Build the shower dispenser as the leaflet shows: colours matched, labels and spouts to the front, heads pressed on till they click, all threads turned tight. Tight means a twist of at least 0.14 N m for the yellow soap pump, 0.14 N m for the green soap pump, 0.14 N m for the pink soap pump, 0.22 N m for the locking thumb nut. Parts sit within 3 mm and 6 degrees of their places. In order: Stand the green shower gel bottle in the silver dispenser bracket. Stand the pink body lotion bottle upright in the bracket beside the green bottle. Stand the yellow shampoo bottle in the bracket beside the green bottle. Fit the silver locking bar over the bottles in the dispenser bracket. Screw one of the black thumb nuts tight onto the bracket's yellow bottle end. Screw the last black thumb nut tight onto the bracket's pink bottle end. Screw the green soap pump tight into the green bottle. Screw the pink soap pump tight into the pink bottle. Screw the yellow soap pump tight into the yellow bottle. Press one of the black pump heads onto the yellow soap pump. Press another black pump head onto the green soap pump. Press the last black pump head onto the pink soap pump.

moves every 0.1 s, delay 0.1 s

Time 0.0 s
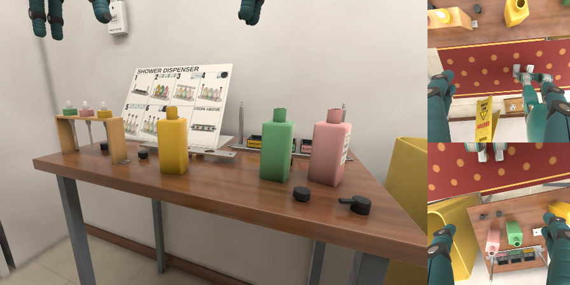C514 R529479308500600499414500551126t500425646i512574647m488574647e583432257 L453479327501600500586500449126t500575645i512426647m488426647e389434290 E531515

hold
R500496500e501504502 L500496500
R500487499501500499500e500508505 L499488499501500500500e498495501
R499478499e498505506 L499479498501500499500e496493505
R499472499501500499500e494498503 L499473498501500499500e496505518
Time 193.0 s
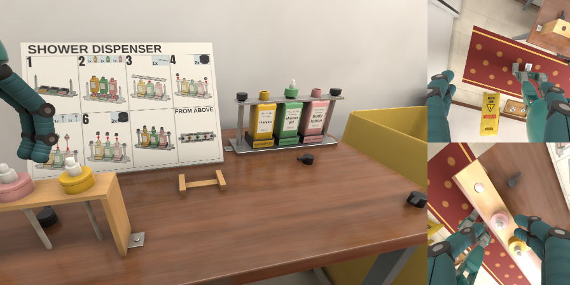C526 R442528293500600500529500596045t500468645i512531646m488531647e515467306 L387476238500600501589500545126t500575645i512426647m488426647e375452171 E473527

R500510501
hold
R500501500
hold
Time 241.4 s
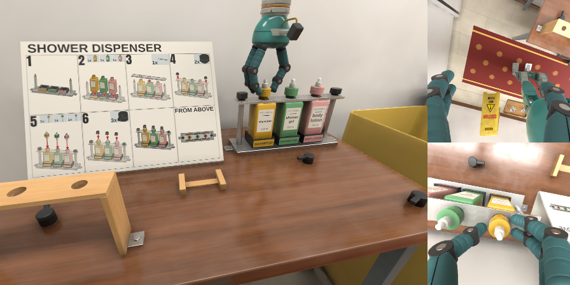C526 R529523373500600499419499441036t500473645i512526646m488526647e578464317 L387476238500600501589500545126t500575645i512426647m488426647e375451171 E473527

R500500500501446499500
R500500500500446499500
R499500500500447500500
R499500500501447500500
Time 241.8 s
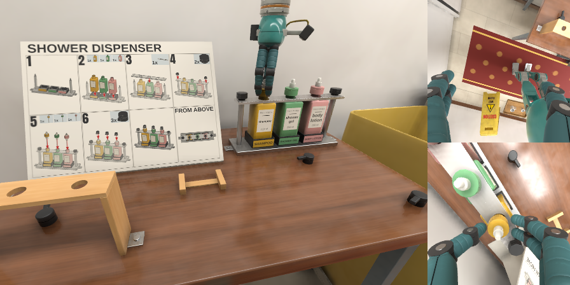C526 R529523373500600499487499401036t500473645i512526646m488527647e577464317 L387476238500600501589500545126t500575645i512426647m488426647e375451171 E473527

R499501500501446500500
R500500500500446500500
R500500500500446499500
R499500500501446500500
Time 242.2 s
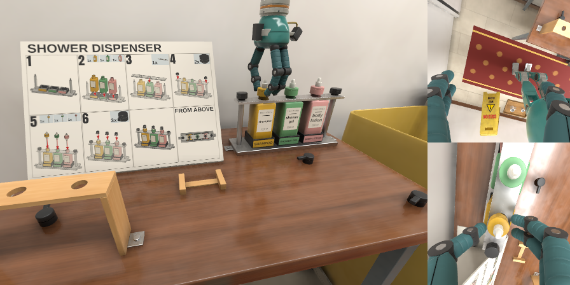C526 R528523373500600499562500422036t500473645i512526646m488527647e577464317 L387476238500600501589500545126t500575645i512426647m488426647e375451171 E473527

R499500500501446500500
R500500499501448500500
R500500499500454500500
R500500500500463500500
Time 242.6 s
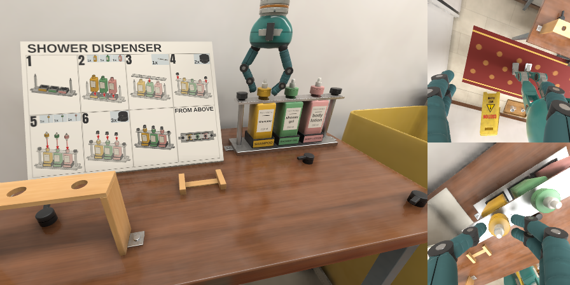C526 R528523373500600500599500489036t500473645i512526646m488527647e578465317 L387476238500600501589500545126t500575645i512426647m488426647e375451171 E473527

R500500500500479500500
R500500500
R500500500500499500500
hold
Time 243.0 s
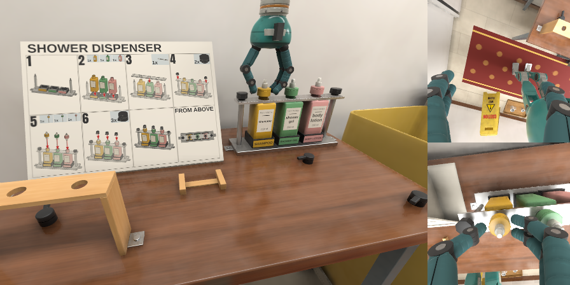C526 R528523373500600500599500515036t500473645i512526646m488527647e578465317 L387476238500600501589500545126t500575645i512426647m488426647e375451171 E473527

Rt500504500i500496500m500496500
Rt500505500i500495500m500495500
Rt500505500m500495500
Rt500505500i500495500m500495500
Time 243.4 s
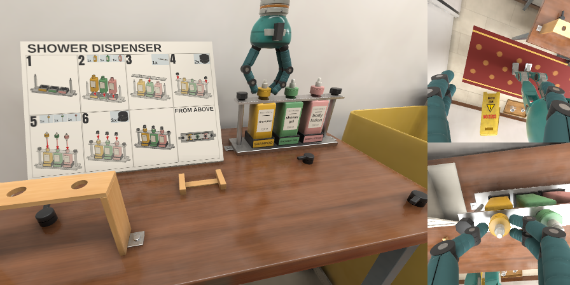C526 R528523373500600500599500515029t500477645i512523647m488522647e578465317 L387476238500600501589500545126t500575645i512426647m488426647e375451171 E473527

Rt500499500i500501500m500495500
Rt500499500m500495500
Rt500504499i500497499m500498499
Rt500510497i500493498m500496498
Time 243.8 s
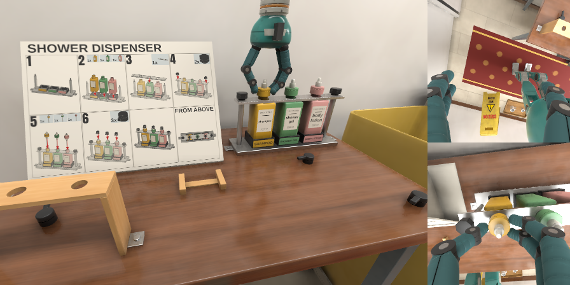C526 R528523373500600500599500515028t500476646i512523647m488519647e578465317 L387476238500600501589500545126t500575645i512426647m488426647e375451171 E473527

R500500500500502500500
R500500500500513500500t500510497i500493498m500494498
R500500500500528500500i500492498e499496499
R500500501500542500500
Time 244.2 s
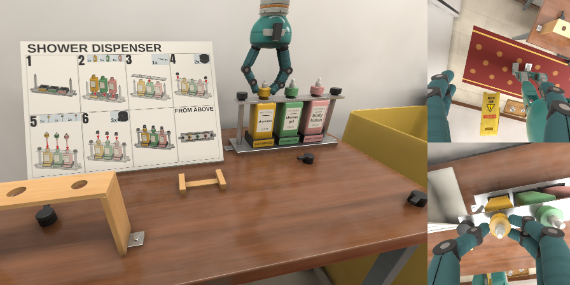C526 R528523373500600500600500494025t500479645i512522646m488520646e578464317 L387475238500600501589500545126t500575645i512426647m488426647e375451171 E473527

R500500501500552500500m500493498
R500501500499556500500
R501500500499557500500
R501500500500557500500t500511496i500491497m500492497
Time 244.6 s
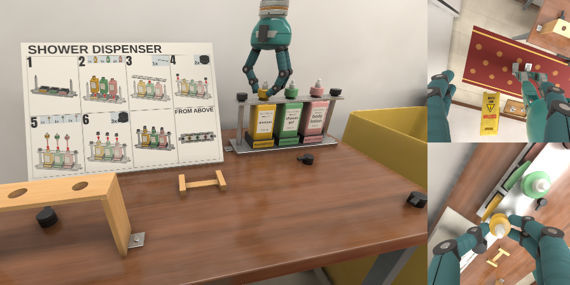C527 R531531370500600500565500424025t500479645i512522646m488520646e579471313 L388483235500600501589499545126t500575645i512426647m488426647e376459169 E473527

R501500500500558500500t500512496i500490497m500491497
R501500500499558501500t500513496i500489497
R501500500499557501500
R501500500499558500500
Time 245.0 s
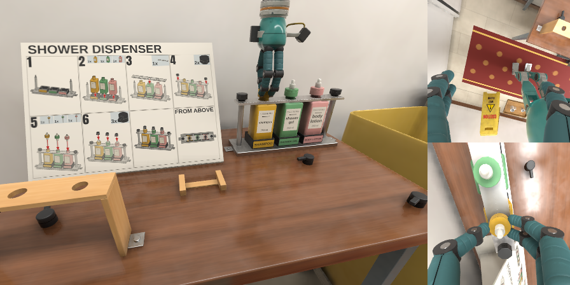C527 R531531370499600500484500401024t500479645i512521646m488519646e580471313 L388483235500600501589499545126t500575645i512426647m488426647e376459169 E473527

R500500499499556500500
R500500499500549500500
R500500499500539500500
R500500499499523500500
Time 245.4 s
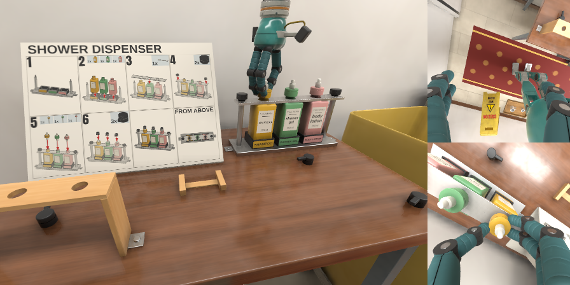C527 R531531370500600500423500437024t500479645i512521646m488519646e580471313 L388483235500600501589500545126t500575645i512426647m488426647e376459169 E473527

hold
R499500499500501500500
hold
hold
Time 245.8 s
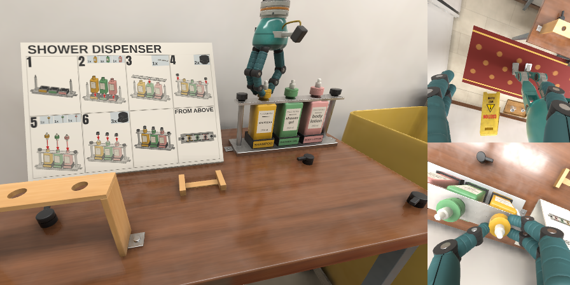C527 R531531370500600500418500442024t500479645i512521646m488519646e580471313 L388483235500600501589500545126t500575645i512426647m488426647e376459169 E473527

R500500500500510501500t500515494i500488496m500489497
R500500500500521501500t500520491i500484494m500486495
R500500499500531500500t500521491m500485495
R500499499499537500500t500521491i500483494
